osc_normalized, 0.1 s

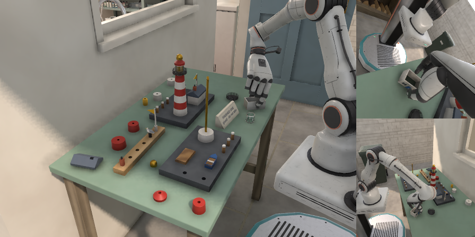R 464 -196 42, 14 15 -98, -73 68 0, 40, tips 21 24 176, 21 109 178, 9 62 105, -14 57 94, -30 55 85. Base. Camera -68 939 666, 57 -64 -51, -76 -65 -2

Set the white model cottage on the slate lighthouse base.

[-0.001, 0.000, -0.006, 0.000, 0.000, 0.000, 0.42, 0.000, 0.000, 0.000, 0.000, 0.000, 0.000, 0.000, 0.000, 0.000, 0.000, 0.000, 0.000, 0.000, 0.000, 0.000, 0.000, 0.000, 0.000]
